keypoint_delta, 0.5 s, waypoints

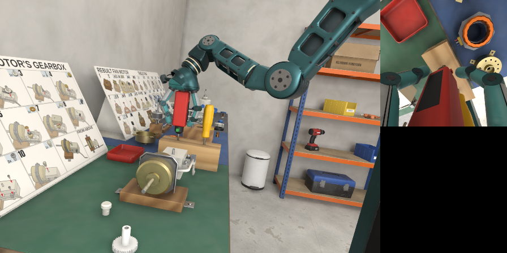R -14 139 770, -1 100 -4, 93 2 38, 54, tips 0 -36 152, 28 16 151, -33 19 152. Camera 1077, 3 20 98, 99 -13 0

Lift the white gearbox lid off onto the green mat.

R500468501484499493517500507t500492501i510506501m494503500
